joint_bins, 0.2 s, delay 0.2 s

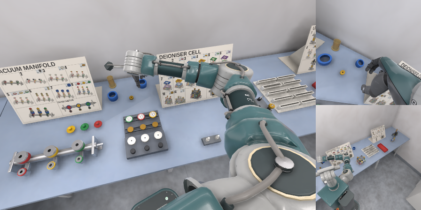R joints 63 42 -72 96 33 -83 79, 617 -183 187, 0 -1 -100, 89 -45 0, 42, tips 15 18 124, 24 75 125, 6 75 125, -10 41 66, -21 39 59. Torso joints 802. Base. Head -27 55. Camera 119 -37 713, 51 -26 -82, -45 -89 0

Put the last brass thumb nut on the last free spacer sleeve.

123 116 125 107 124 147 116 112 128 128 128 128 128 128 128 128 128 128 128 128 128 128 128 128 128 128 128 128 128
